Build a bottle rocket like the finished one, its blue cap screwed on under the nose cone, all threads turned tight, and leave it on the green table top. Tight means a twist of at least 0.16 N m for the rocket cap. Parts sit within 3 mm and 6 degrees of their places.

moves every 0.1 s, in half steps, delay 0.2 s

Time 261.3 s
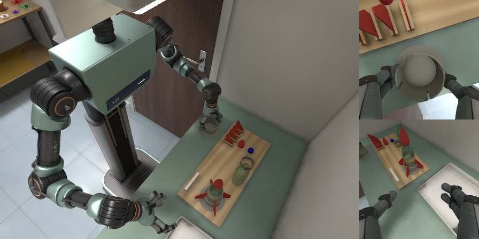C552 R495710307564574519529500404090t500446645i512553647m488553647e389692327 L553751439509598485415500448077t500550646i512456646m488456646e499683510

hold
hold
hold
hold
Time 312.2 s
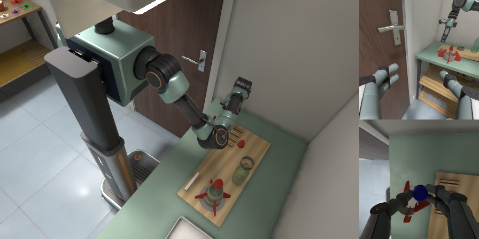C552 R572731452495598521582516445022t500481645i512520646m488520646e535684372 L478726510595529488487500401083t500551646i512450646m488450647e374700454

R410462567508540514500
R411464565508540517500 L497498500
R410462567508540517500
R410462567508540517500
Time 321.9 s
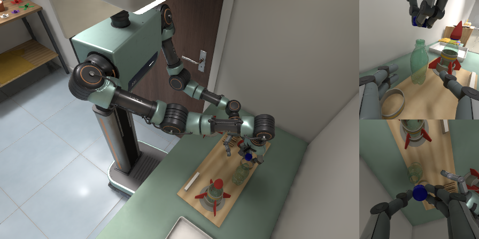C552 R582708363505600505432500573022t500480645i512520646m488519646e501657376 L579731380505530405400500495083t500551646i512450646m488450647e506697472

R499508508495472504500
hold
Ri500488495
hold
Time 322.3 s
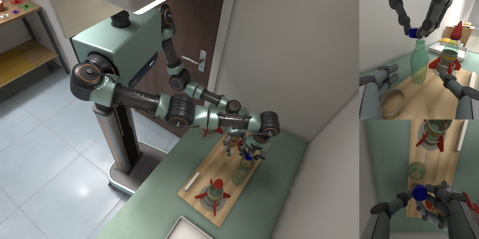C552 R583712365499600500412500548022t500480645i512520646m488519646e504650376 L579731380505529405400500495083t500551646i512450646m488450647e506697472

hold
hold
R493496501
hold
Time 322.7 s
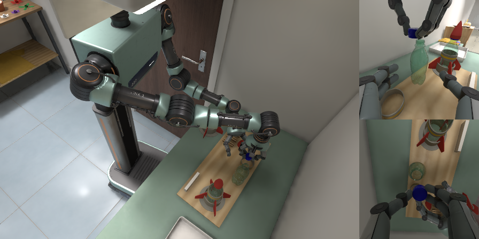C552 R583712365500600500412500548022t500480646i512519646m488519646e504650376 L579731380505530405400500495083t500551646i512450646m488450647e506697472

hold
R493498501
hold
hold
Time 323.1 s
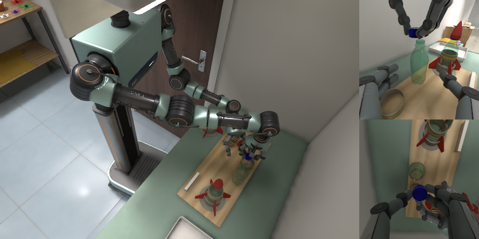C552 R583711365500600500412500548022t500480646i512519646m488519646e504651377 L579731380505530405400500495083t500551646i512450646m488450647e506697472

R489500483514500492500 L498502481
R483502465530500484500 L499506463
R477508449539500482500 L497508451499500498500
R480506449536500481500 L499508450
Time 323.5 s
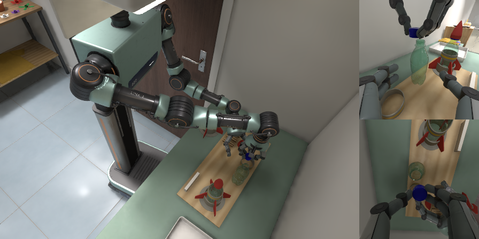C552 R582712363503600506412500548022t500480646i512519646m488519646e500658373 L579731378505529404400500495083t500551646i512450646m488450647e508696469

R485510466527500486500 L500510452
R490512485517500492500 L501510456
R496508501 L499510457
R499504508 L500510462t500496500i500504500m500504500
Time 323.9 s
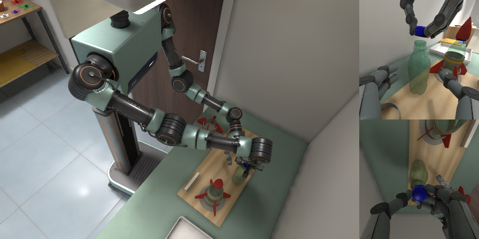C552 R579714355514595529412499548022t500480646i512519646m488519646e495664364 L579734367505529404400500495083t500551646i512450646m488450647e512692462

R500500510 L499506467i500503500m500502500
R502498509496500501500 L501504476t500490499i500506500m500506500
R501496507488500504500 L498502488t500500499i500501500m500501500
R500498510480500511500 L498498497t500495500i500506500m500506500
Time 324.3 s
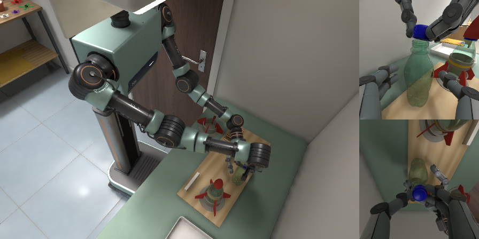C552 R580715356515594530412499548022t500480646i512519646m488519646e495664365 L580736359505529404400500495076t500546646i512453646m488453647e517686456

R499500508476500511500 Lt500502500i500501500m500501500
R500498510476500511500 L497496502t500498500i500504500m500504500
R499498508476500511500 Lt500502500i500498500m500499500
R498500507476500511500 Lt500502500
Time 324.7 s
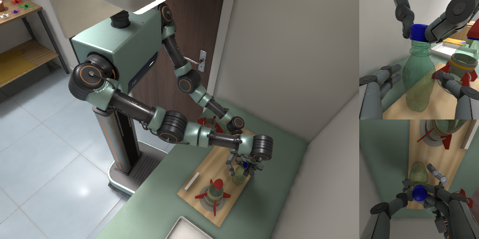C552 R580716357507599515412499548022t500480646i512519646m488519646e499660369 L580736358505529404400500495071t500544645i512457646m488456647e517686456

R497502502479500509500 Li500498500
R494504499487500506500
R494506499t500515495i500489497m500490497
R494510499497500500500
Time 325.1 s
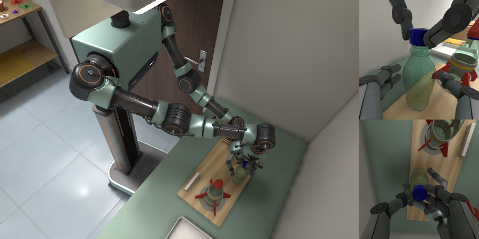C552 R580716357501600502412500548022t500480646i512519646m488519646e501656373 L580736358505529404400500495073t500546645i512455646m488456647e517686456

hold
hold
hold
hold
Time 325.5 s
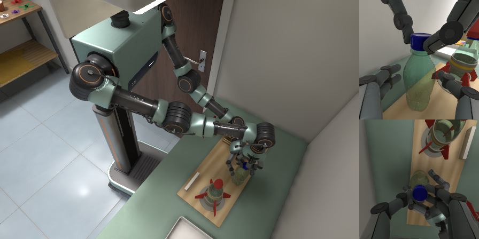C552 R580718357501600500412501548022t500480646i512520646m488519646e501656373 L580736358505529404400500495074t500546645i512455646m488455647e517686456

hold
hold
L497496502
hold
L496496501
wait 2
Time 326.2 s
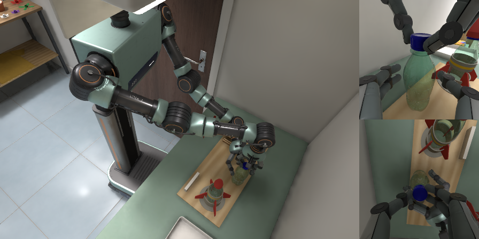C552 R580718357501600500412501548022t500480646i512520646m488519646e501656373 L580736358505529404400500495074t500546645i512455646m488455647e517686456

L498496501t500496500i500504500m500504500
Lt500488500i500512500m500512500
Lt500488500i500512500
Lt500489500i500511500m500511500
Lt500497500i500502500m500502500
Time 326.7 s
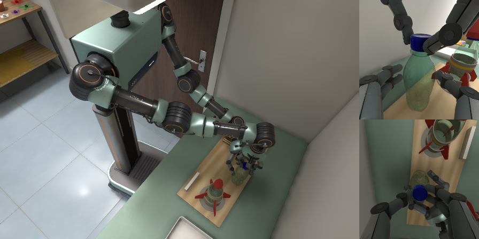C552 R580718357501600500412501548022t500480646i512520646m488519646e501656373 L580736358505529404400500495058t500538646i512464647m488463647e517686456

Lt500490498i500505499m500507499
Lt500484496i500510498m500511498
hold
Lt500482496i500513497m500515497
hold
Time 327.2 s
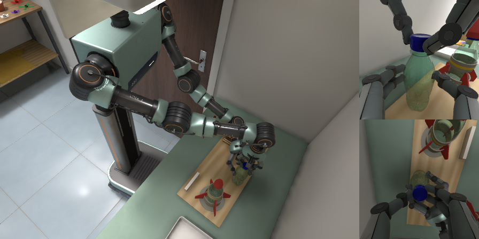C552 R580718357501600500412501548022t500480646i512520646m488519646e501656373 L580736358505529404400500495052t500535645i512466646m488465646e517686456

Li500513498
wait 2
R494500499500526500500
R494500499500554500500
R494500499500578500500
R496500498501594502500
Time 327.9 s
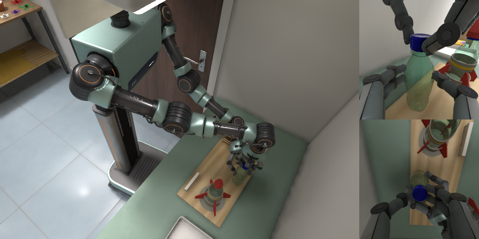C552 R580718357501600500422501563022t500480646i512520646m488520646e501656373 L580736358505529404400500495051t500535645i512467646m488466646e517686456

R494500499501606502500
R494500499500610500500
R494500499500608500500
R494500499500606500500
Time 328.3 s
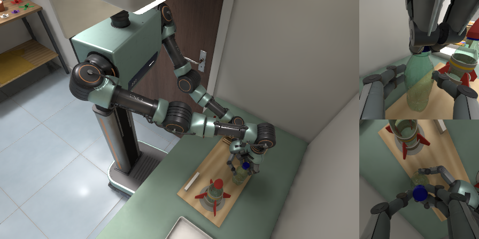C552 R580718357500600500482500598022t500480646i512520646m488520646e502655373 L580736358505529404400500495051t500534645i512467646m488466646e517686456

R494500499500608500500
R496502501500606500500
R494502502500606500500
R494500502500606500500
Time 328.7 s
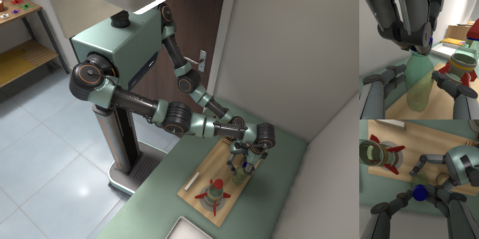C552 R580718357500600500555500584022t500480646i512520646m488520646e501656373 L580736358505529404400500495051t500534645i512467646m488466646e517686456

R493502501500608500500
R494502499498608501500
R496500501498606501500
R496502501500606500500
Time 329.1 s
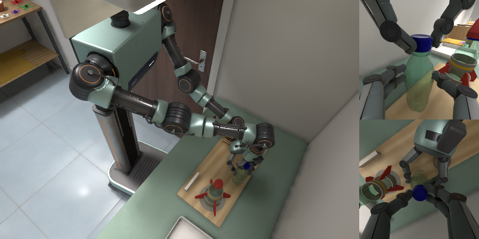C552 R580718357500600500597500523022t500480646i512520646m488520646e501656373 L580736358505529404400500495051t500534645i512467646m488466646e517686456

R496502501500606500500
R494502499500604500500
R496502501500606500500
R496502501500606500500
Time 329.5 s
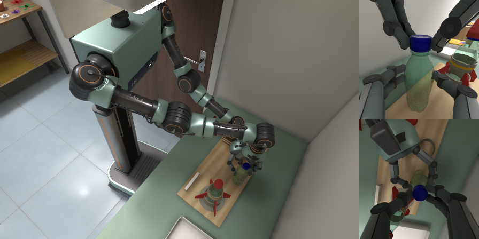C552 R580718357500600500587500450022t500480646i512520646m488520646e501656373 L580736358505529404400500495051t500534645i512467647m488466646e517686456

R496502501500608500500
R496502501500608500500
R496502501500606500500
R494502499498606501500
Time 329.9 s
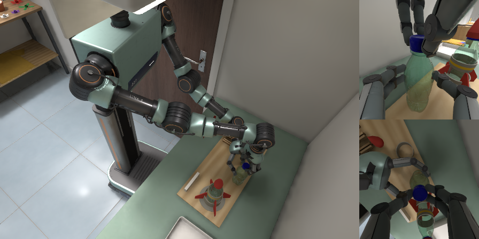C552 R580718357500600500529500404022t500480646i512520646m488520646e501656373 L580736358505529404400500495051t500534645i512467646m488466646e517686456

R496502498498608501500
R497502500500606500500
R496502498500606500500
R494502499500608500500
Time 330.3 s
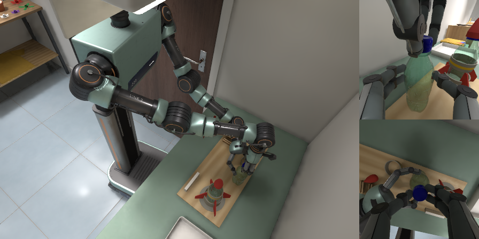C552 R580718357500600500456500410022t500480646i512519646m488520646e501655373 L580736358505529404400500495051t500534645i512467646m488466646e517686456

R494502499500608500500
R494502499500602500500
R494502499500588500500
R494502499498570501500
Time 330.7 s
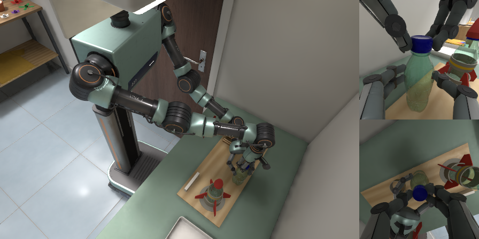C552 R580718357501600500406501466022t500480646i512519646m488520646e501656373 L580736358505529404400501495051t500534645i512467646m488466646e517686456

R494500499498542501500
R496498501t500511496i500492497m500492497
Rt500504499i500497499m500497499
Rt500499500i500501500m500501500
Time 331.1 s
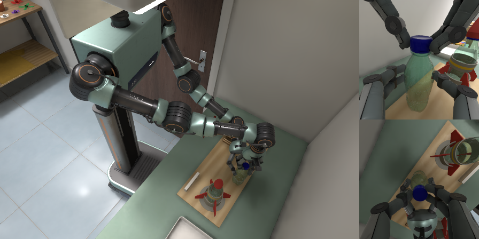C552 R580718357500600499400500498022t500480646i512519646m488520646e502655373 L580736358505529404400501495051t500534645i512467646m488466646e517686456

Rt500498500i500502500m500502500
Rt500497500i500503500m500503500
Rt500496500i500504500m500504500
Rt500493499i500506500m500507500
Rm500505500
Rt500497499
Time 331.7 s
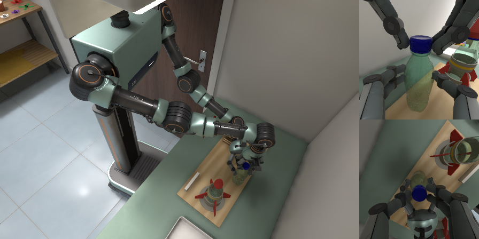C552 R580718357500600499400500498031t500475646i512523646m488523646e502655373 L580736358505529404400500495051t500534645i512467646m488466646e517686456

hold
R496498501502496499500t500501500
R496498501502474499500
R496496501500446500500
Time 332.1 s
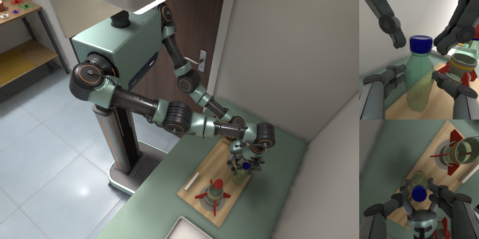C552 R580718357500600499400500498039t500471645i512527646m488527646e501656373 L580736358505529404400500495051t500534645i512467646m488466646e517686456

R494496502500418500500
R494496502500402500500
R494498502500392500500
R494498502499396498500
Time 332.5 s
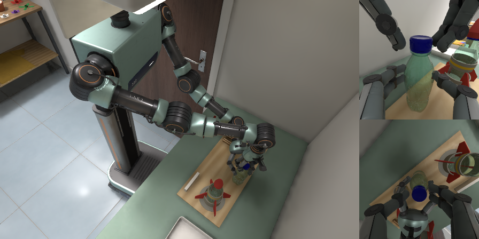C552 R580718357500600500410500456039t500472645i512527646m488528646e501656373 L580736358505529404400500495051t500534645i512467646m488466646e517686456

R494498502500434500500
R494498502500472500500
hold
R494498499
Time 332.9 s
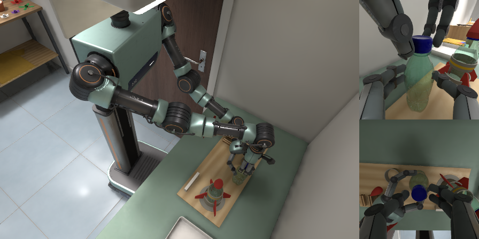C552 R580718357500600500451500413039t500472645i512527646m488528646e501656373 L580736358505529404400500495051t500534645i512467646m488466646e517686456

R496496501500494500500
R496496501500456500500
R496498501500416500500
R494498499500394500500
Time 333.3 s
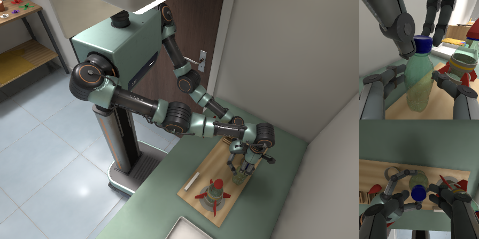C552 R580718357500600500455500411039t500472645i512527646m488528646e501656373 L580736358505529404400500495051t500534645i512467646m488466646e517686456

R494498499502390499500
R494498499502390499500
R494496499500388500500
R496496501499390498500
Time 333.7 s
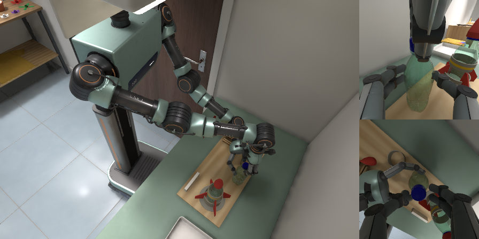C552 R580719357500600500528500404039t500472645i512527646m488528646e501656373 L580736358505529404400500495051t500534645i512467646m488466646e517686456

R496496501499388498500
R496498501500390500500
R496498501500390500500
R496498501500390500500
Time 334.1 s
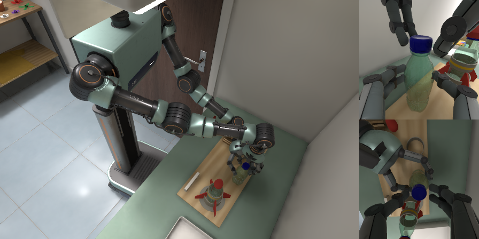C552 R580718357500600500588499453039t500472645i512527646m488528646e501656373 L580736358505529404400500495051t500534645i512467646m488466646e517686456

R496498501500388500500
R497496500500390500500
R497496500500388500500
R496498501500390500500
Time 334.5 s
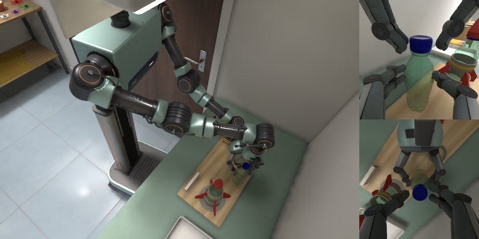C552 R580718357500600500595500530039t500472645i512527646m488528646e501656373 L580736358505529404400500495051t500534645i512467646m488466646e517686456

R496498501500394500500
R496498501500408500500
R496496501500428500500t500503500i500496500m500496500
R496496501500458500500t500511500i500489500m500489500
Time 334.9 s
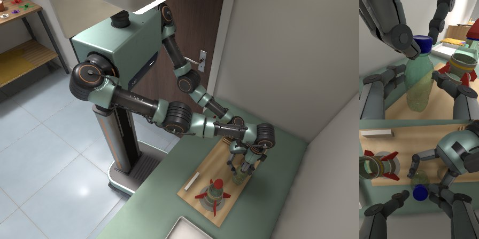C552 R580719356500600500540500591039t500472645i512527646m488528646e502655373 L580736358505529404400500495051t500534645i512467646m488466646e517686456

Rt500503500i500498500m500498500
Rt500501500i500498500m500498500
Rt500499500i500501500m500495500
Rt500499500m500495500
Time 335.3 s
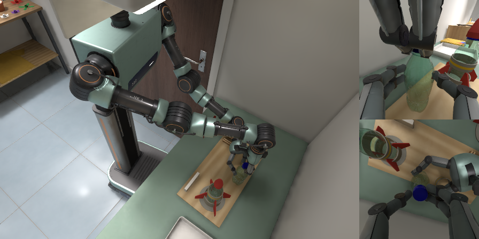C552 R580718356500600500523500597028t500477645i512522647m488522646e502655373 L580736358505529404400500495051t500534645i512467646m488466646e517686456

hold
Rt500504499i500497499m500498499
R496498501t500510497i500492498m500494497
Rt500515495i500488496m500490496
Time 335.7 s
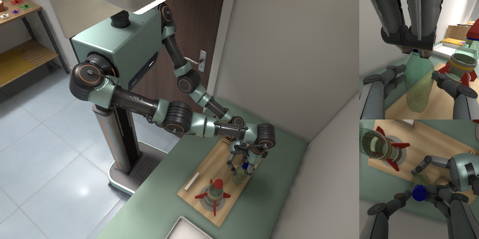C552 R580718356500600500523500597028t500476645i512523646m488520647e502655373 L580736358505529404400500495051t500534645i512467646m488466646e517686456

R496498501502504499500t500508497i500493498m500493497
R496496501500526500500t500508498i500493498m500492498
R494496502500554500500
R494496502499582498500
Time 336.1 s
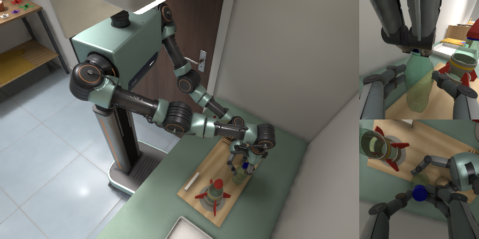C552 R580719356500600500530500595023t500479644i512520646m488519646e502655372 L580736358505529404400500495051t500534645i512467647m488466646e517686456

R494498502499600498500m500493498
R494498502500608500500
R494498502500612500500
R494498499500612500500
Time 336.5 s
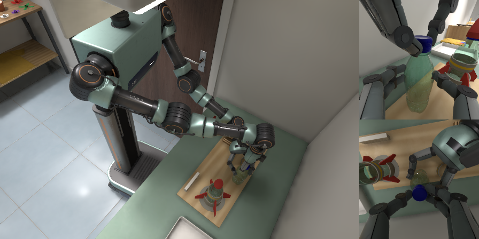C552 R580718357500600500582500557024t500479645i512520646m488519646e501656373 L580736358505529404400500495051t500534645i512467647m488466646e517686456

R496498501500610500500
R496498501500612500500
R494498502500614500500
R494498502500610500500
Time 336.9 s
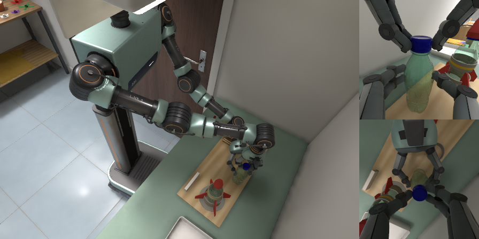C552 R580719357500600500598500480023t500479645i512520646m488519646e501656373 L580736358505529404400500495051t500534645i512467647m488466646e517686456

R496498501500610500500
R497498502500612500500
R496498501499612498500
R496498501499612498500
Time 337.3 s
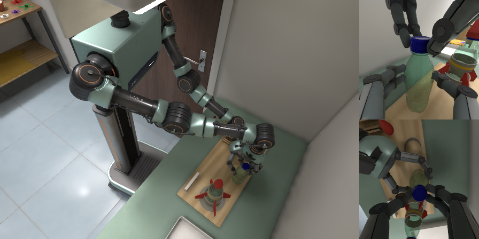C552 R580719357500600500554500416023t500479645i512520646m488519646e501656373 L580736358505529404400501495051t500534645i512467647m488466646e517686456

R496498501500612500500
R497498500500612500500
R497498500500610500500
R496498501500592500500
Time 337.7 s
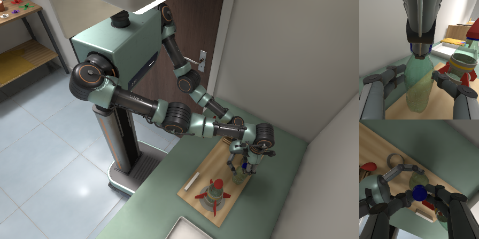C552 R580719357500600500477500403023t500479645i512520646m488519646e501656373 L580736358505529404400501495051t500534645i512467647m488466646e517686456

R496498501498570501500
R496498501498542501500t500510497m500492498
Rt500511496i500493498m500491497
Rt500513496i500492498m500490497
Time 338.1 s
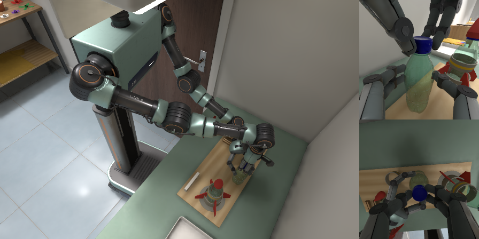C552 R580719357500600500432500427023t500479645i512519646m488519646e501655373 L580736358505529404400501495051t500534645i512467647m488466646e517686456

Rt500513495i500491497m500489496
R496498501500506500500t500514495i500490497m500488496
R496498501500528500500
R496498501500548500500 Lt500485497i500513497
R496498501499538498500
